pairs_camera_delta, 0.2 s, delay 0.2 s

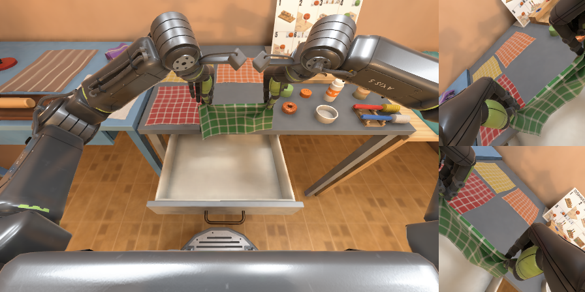R 144 -134 483, 0 58 81, -18 -80 57, 0, tips 14 31 124, 18 44 123, 6 45 63, -10 43 56, -22 42 51. L -36 -135 480, 1 58 81, -18 80 -57, 0, tips 15 -48 120, 22 -50 126, 4 -46 125, -13 -47 122, -28 -49 109. Base. Head 0 54. Camera 1305, 0 -58 -82

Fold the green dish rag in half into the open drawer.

R: position x=-1 y=+15 z=+10 rotation rx=-0.3 ry=-0.2 rz=-0.1 thumb thumb_x=+7 thumb_y=+46 thumb_z=-24 index index_x=+9 index_y=-37 index_z=-29 middle middle_x=+0 middle_y=+0 middle_z=+0 ring ring_x=+0 ring_y=+0 ring_z=+0 little little_x=+1 little_y=-1 little_z=+0 | L: position x=+0 y=+16 z=+11 rotation rx=+0.1 ry=-0.2 rz=-0.2 thumb thumb_x=+6 thumb_y=-29 thumb_z=-19 index index_x=-4 index_y=+25 index_z=-14 middle middle_x=+2 middle_y=+11 middle_z=-7 little little_x=+0 little_y=+0 little_z=+0 | base forward=+0 left=+0 turn_left=+0.0 | head pan=+0.1 tilt=+0.0
